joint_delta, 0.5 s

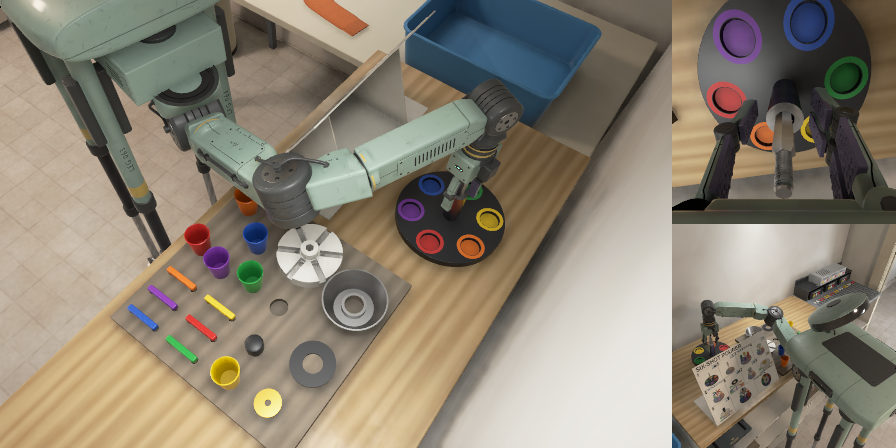R joints 9 109 -83 80 -72 100 -106, 696 309 975, 0 0 -100, 0 100 0, 54. Torso joints 606. Base. Camera 958 -302 1826, -37 37 -85, 67 74 4

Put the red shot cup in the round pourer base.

R475561537411535574466512 B500500500
